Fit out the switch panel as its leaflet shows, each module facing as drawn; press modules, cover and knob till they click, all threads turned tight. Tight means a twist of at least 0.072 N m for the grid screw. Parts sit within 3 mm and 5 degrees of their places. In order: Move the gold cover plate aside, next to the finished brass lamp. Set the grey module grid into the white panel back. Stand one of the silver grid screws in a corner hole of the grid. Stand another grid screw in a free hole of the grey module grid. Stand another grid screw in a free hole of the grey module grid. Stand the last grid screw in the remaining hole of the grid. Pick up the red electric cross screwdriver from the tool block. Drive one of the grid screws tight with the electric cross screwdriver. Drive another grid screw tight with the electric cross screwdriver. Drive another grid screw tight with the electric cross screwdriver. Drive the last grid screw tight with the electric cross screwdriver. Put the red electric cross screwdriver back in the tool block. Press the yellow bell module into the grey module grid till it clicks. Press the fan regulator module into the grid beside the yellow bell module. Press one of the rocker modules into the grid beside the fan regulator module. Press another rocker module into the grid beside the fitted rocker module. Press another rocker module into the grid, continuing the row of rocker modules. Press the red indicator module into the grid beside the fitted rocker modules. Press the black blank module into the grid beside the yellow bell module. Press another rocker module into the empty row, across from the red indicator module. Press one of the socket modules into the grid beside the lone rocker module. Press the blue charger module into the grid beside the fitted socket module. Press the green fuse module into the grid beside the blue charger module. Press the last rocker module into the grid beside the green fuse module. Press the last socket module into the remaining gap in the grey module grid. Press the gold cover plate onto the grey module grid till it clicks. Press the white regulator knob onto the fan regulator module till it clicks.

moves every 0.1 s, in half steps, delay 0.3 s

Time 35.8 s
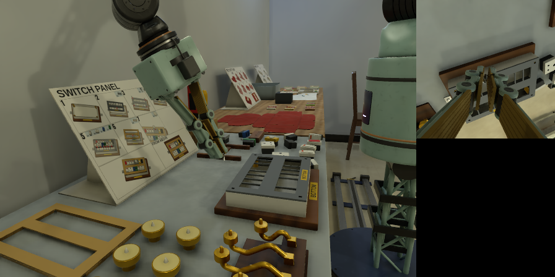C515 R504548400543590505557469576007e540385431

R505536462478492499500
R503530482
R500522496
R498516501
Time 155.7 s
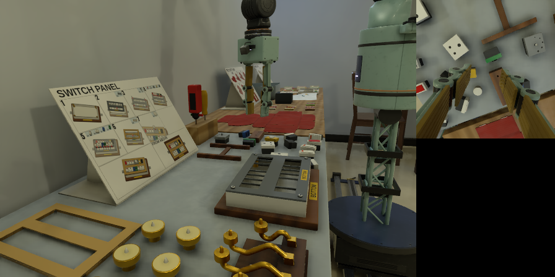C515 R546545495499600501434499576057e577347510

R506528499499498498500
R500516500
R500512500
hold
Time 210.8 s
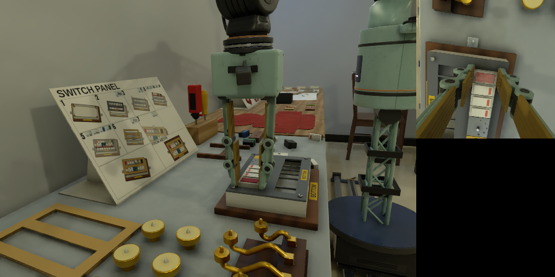C515 R520557382500600500407500537043e591417457

R501524502500500500508
R500506500500500500510
R500502500
hold
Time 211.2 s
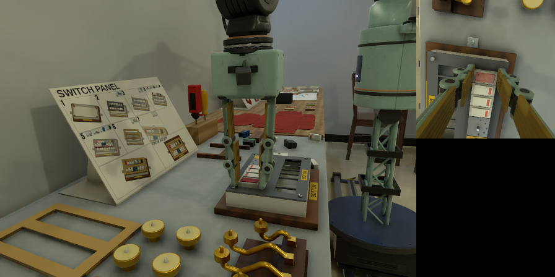C515 R520557382500600500407500537043e591416457

hold
R498500501
R500490500
R502480503
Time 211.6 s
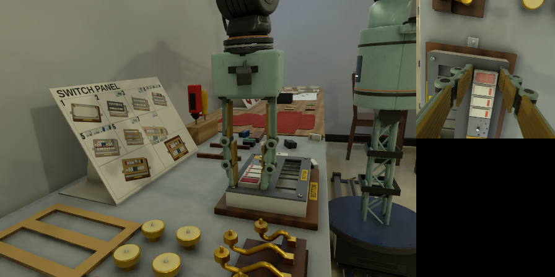C515 R520557382500600500407500537053e591416457

R509460520502502499500
R519448544502506496500
R532458578502518487500
R544478606504528479500
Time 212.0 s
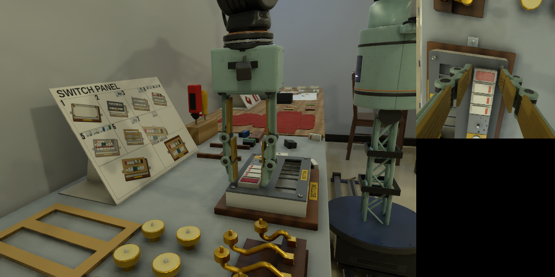C515 R521553384500600500407500537054e591410458

R550498621508536474500
R551502623509540472500
R551504623512540470500
R551506626514540469500
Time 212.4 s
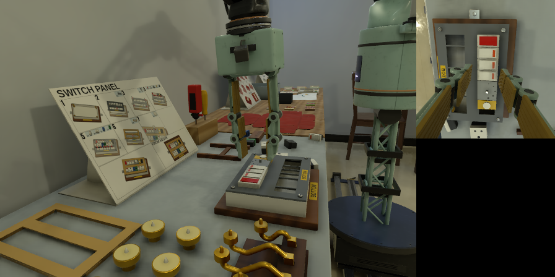C515 R527548400508600501414507551054e589394464

R552506625517540469500
R551506623519540470500
R551508623521538469500
R551508623523538468500
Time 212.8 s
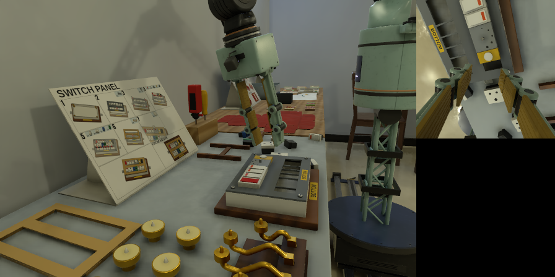C515 R538549426526596502435516574054e582384475

R550508624524536470500
R551508623527534470503
R553512622528532472500
R551518618527528475500
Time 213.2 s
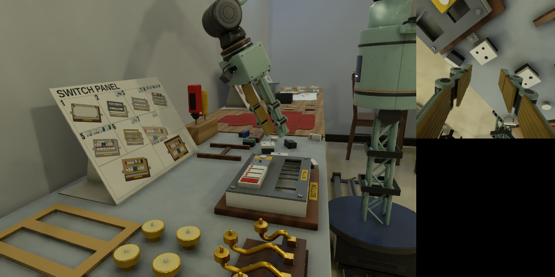C515 R549550452545589503463515591054e573381488

R542532598519520482500
R531544572513510487500
R519542540
R507534517
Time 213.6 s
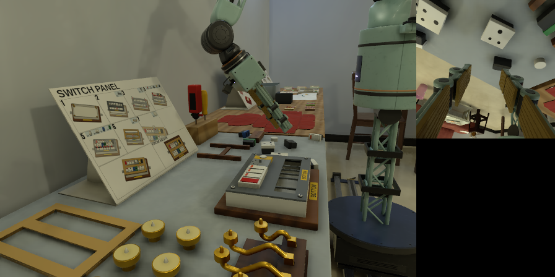C515 R560553477560580505487504599057e565384500

R499522503
R500514500
hold
hold
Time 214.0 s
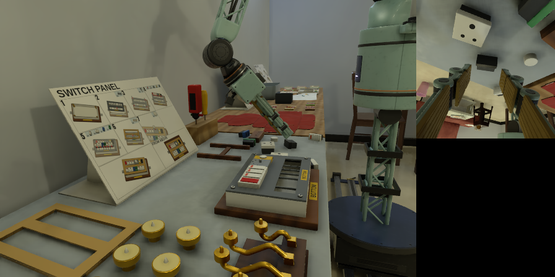C515 R563560485564577506490501599057e560391505

R500500500
R500500500500502500500
hold
R500500500500500500500
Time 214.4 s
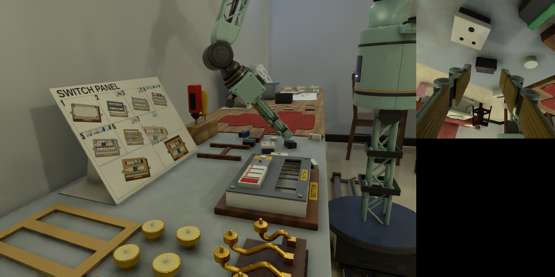C515 R563562485564577507489500599057e560393504

R500502500
R500510500
R500520500500502500500
R500530500
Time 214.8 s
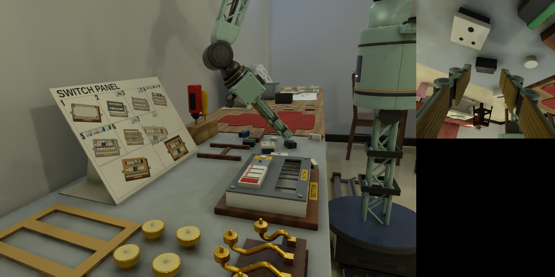C515 R563562485564577507490500599057e560393504

R500534500500502500500
R500530500
R500518500500500500478
R500506500
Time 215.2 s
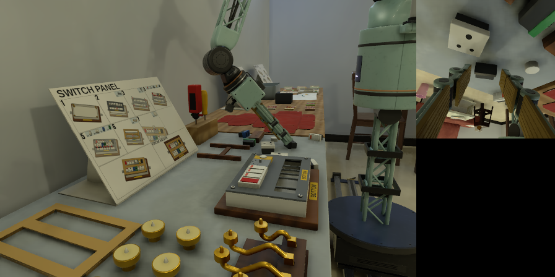C515 R563566485564577506490500600057e559397504

hold
hold
hold
hold
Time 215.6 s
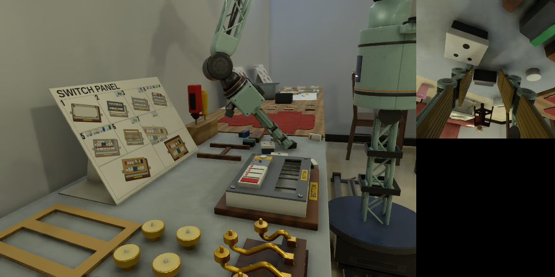C515 R563570485564576506491500600044e558401504

hold
R500492500
R499480498499500503500
R495458487499494510500
R490442471499484519500
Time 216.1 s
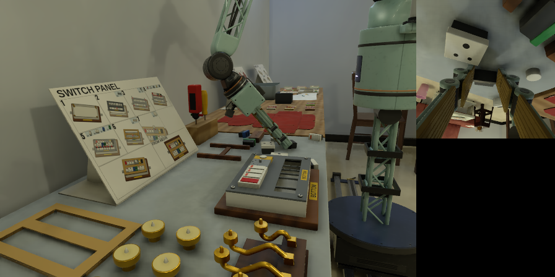C515 R563569485564576506491500600044e559401504

R487440454501468537500
R483450440499454549500
R479460433494446557500
R476468431490444557500
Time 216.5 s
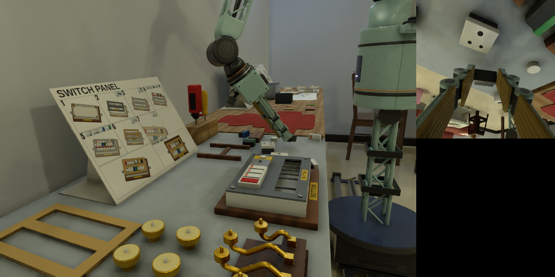C515 R561559479552585511480500598044e566383498

R475470429480446553500
R474470427473450548500
R471472427463454540500
R469474428458456534500
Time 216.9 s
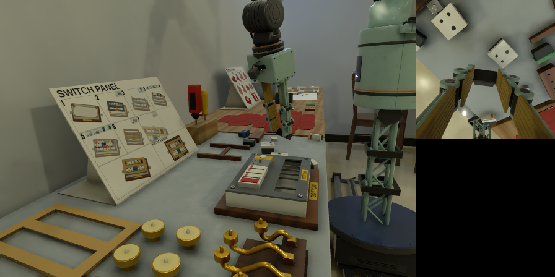C515 R557553467515597517449493586044e582366485

R468478433457460530500
R470480441460466526500
R476484447462470527500
R471486443457470525500
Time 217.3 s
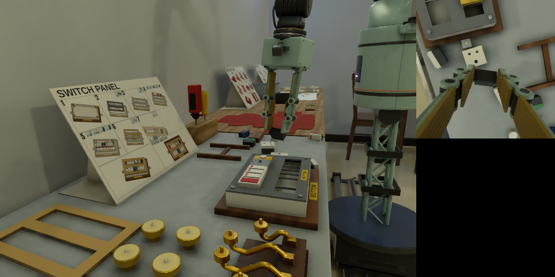C515 R549546450483598487423495563044e592351484

R462488436449472523500
R461496435447472517500
R467516440456476512500
R474532455469484507500
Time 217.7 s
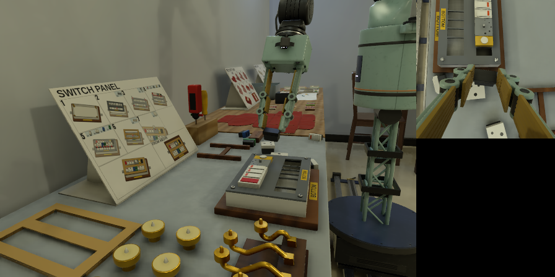C515 R544543439473588461413495549044e589352487

R484536477481494504500
R494528494
R498518501
R498512501500500500500
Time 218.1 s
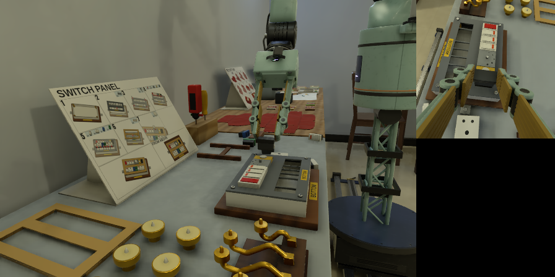C515 R538547428475573437407499537043e577367492

hold
hold
R498514501
R499524503
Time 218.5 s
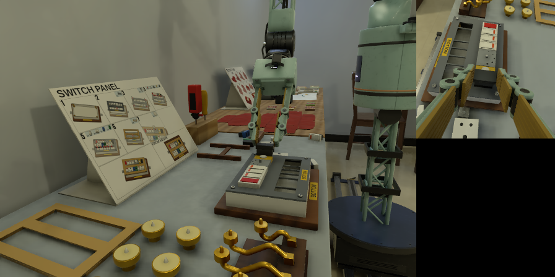C515 R538550428474571435407500537043e574373492

R501528502
R501526502
R500524500
R501522502
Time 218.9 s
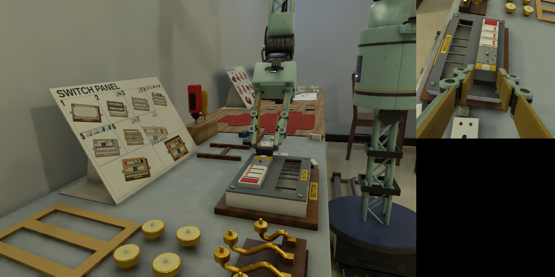C515 R538554428475571434407500536044e572377492

R501518502
R501524502
R501528502
R501532502
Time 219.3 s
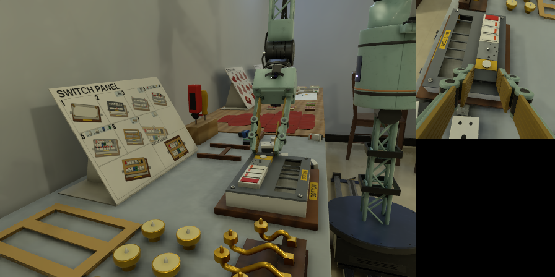C515 R538557428474571434407500537043e572379491

hold
hold
R501514502505500497508
R501500502505500497510
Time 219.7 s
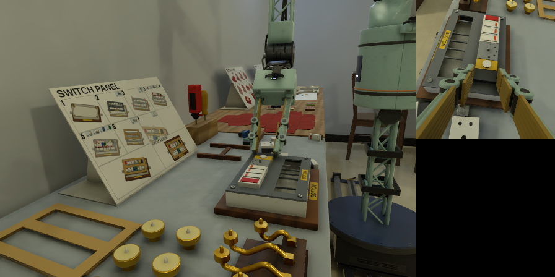C515 R538557428474570433407500536044e571381491

R500496500
hold
hold
R498498501
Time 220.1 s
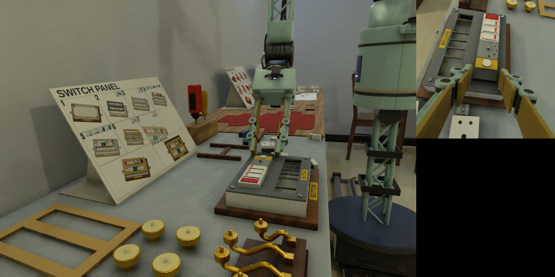C515 R538557428475571434407500537054e571380491

R501488502
R505478501504500502497
R524472502518498508500
R543472502534494510496
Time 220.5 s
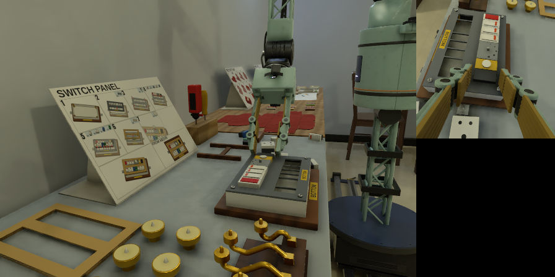C515 R538556428475571435407500537054e572378491

R552484502542492508500
R549498504542492505500
R543508502544492504500
R548508502544492500497
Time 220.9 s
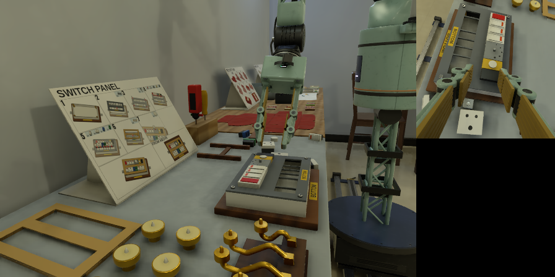C515 R544551428473579445406490533050e579369487

R560512504546492487500
R569514506547492477500
R567520507546492471500
R562528507540492469500
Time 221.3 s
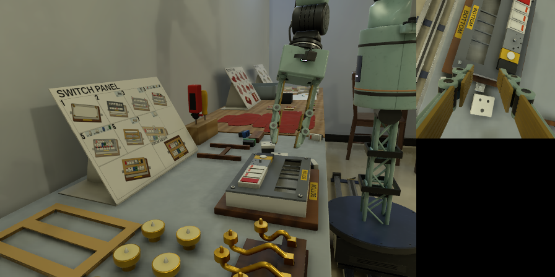C515 R554552430475591468404481522047e593361476

R547534505529494474500
R530534503516498484500
R513528502507500491500
R503518501
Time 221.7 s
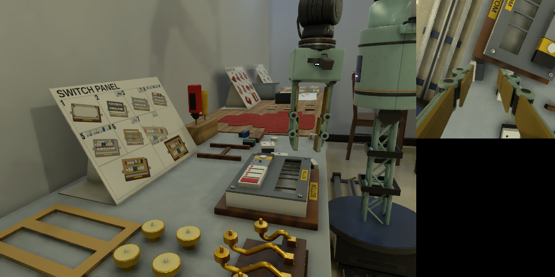C515 R567557431494600496401495512047e601361467

R500508500
hold
hold
hold
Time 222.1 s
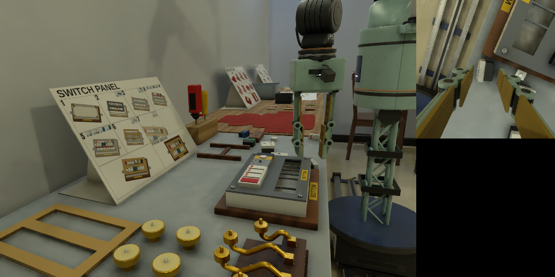C515 R570562431500600501401500512047e600368464

hold
R500510500
R500520500
R500530500
R500530500
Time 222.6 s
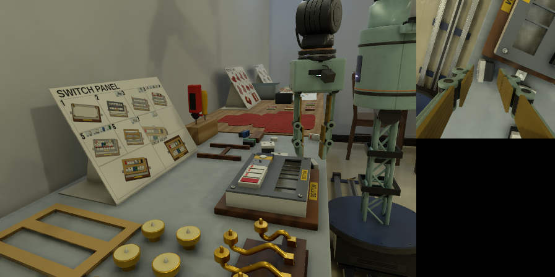C515 R570562431500600500401500512047e600369464

R500524500
R500518500498500501483
hold
hold
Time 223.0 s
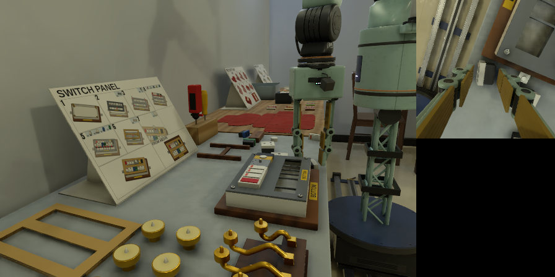C515 R570568432500600501401500512047e599373463

hold
hold
hold
R500498500500500500495
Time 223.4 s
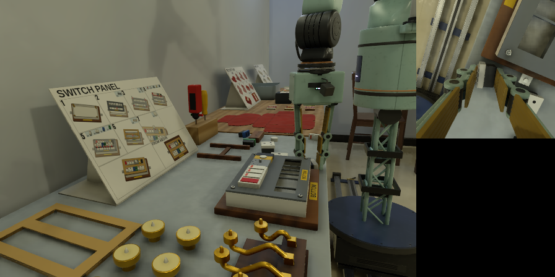C515 R570570432500600500401500512034e598375462

R500488500
R501476502500502500500
R504464511500516500500
R509464523502534499500
R512474532502552499500
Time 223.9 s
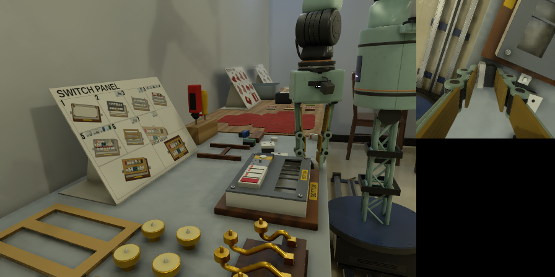C515 R570568432500600500401500512033e598374462

R515488538501566497500
R516498539501570497500
R515498538502564499500
R514502531502550499500
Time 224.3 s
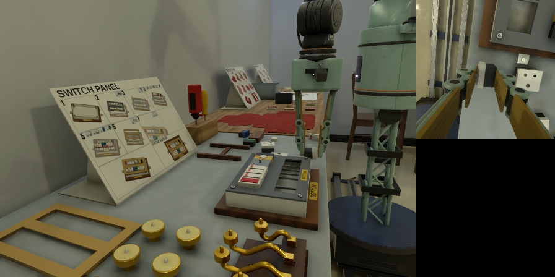C515 R572562438499600500412500547033e599366466

R511508523502536499500
R506514515502520499500
R503512505
R500508500
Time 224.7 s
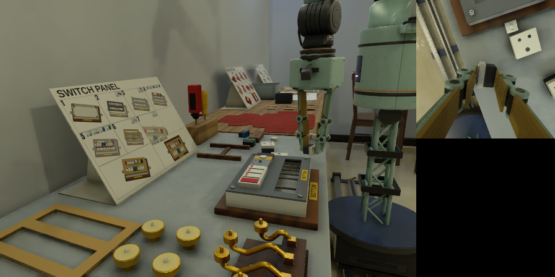C515 R575562444500600499434500575033e598364468

R500502500
hold
hold
R500514500
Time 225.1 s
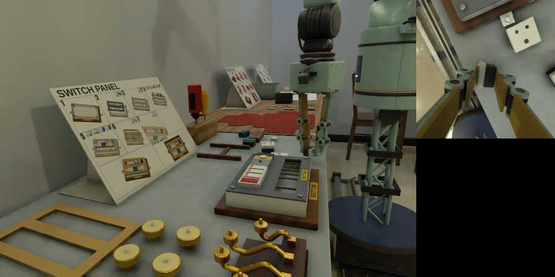C515 R575564445500600500438500579033e598366468

R501526502
R501530502
R501522502500500500512
R500512500
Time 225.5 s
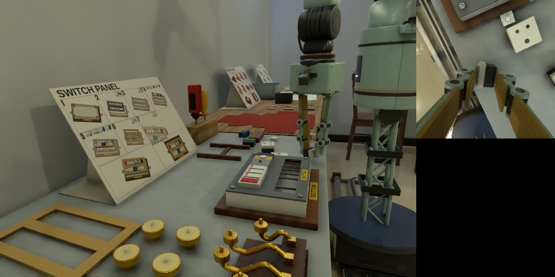C515 R575566445500600500438500579033e597366467

hold
hold
hold
hold
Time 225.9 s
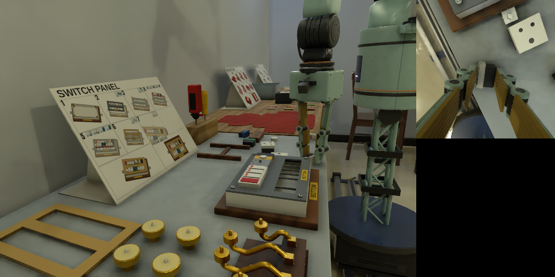C515 R576570446500600501438500579039e596371466

R500498500
R500488500
R500474500
R502464499502488503500
R502464496506474503504
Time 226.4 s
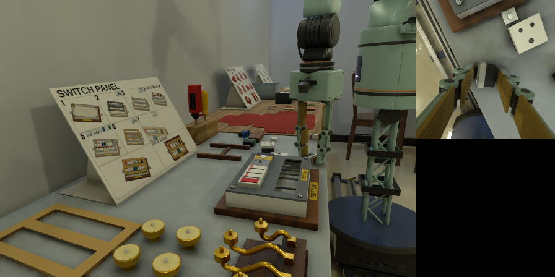C515 R576570446500600500438500579046e596371466

R504476495512458505500
R501486495516448507506
R505494492518440508500
R507494491522432506500
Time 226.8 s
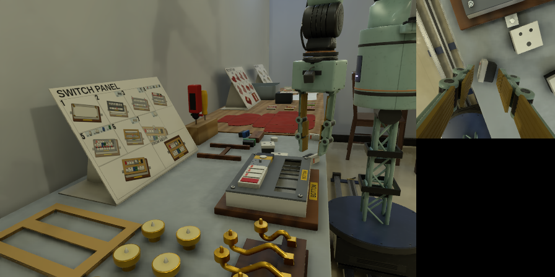C515 R576562445498600503429497570045e599365467

R506494490525430504500
R506494490527430503504
R506494490529430502500
R508496490530430499500
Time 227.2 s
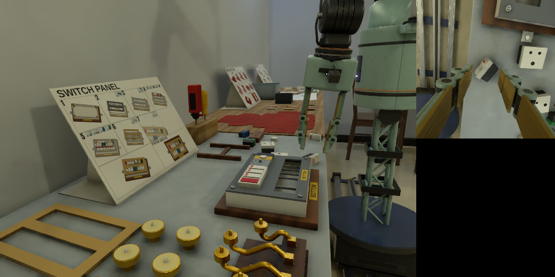C515 R577561444491599513405487529052e606364461

R507496489528432497500
R506496490530436496500
R508496490529444494500
R507500489523456496500
